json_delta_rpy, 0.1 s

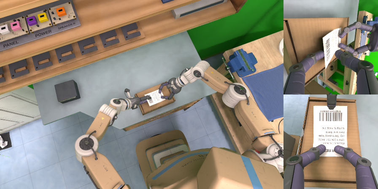R 472 -31 958, -5 65 -76, 100 8 0, 16, tips 0 -18 145, 0 15 145. L 462 64 982, 6 -79 -61, 5 -61 79, 20, tips 0 17 146, 0 -20 148. Base. Camera 239 185 2087, 23 -9 -97, -32 -95 1

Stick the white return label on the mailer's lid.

{"right": {"position": {"x": -0.6, "y": 0.3, "z": 0.3}, "grip": 0.32, "index": {"index_x": 0.0, "index_y": 2.2, "index_z": -0.1}}, "left": {"grip": 0.14}}
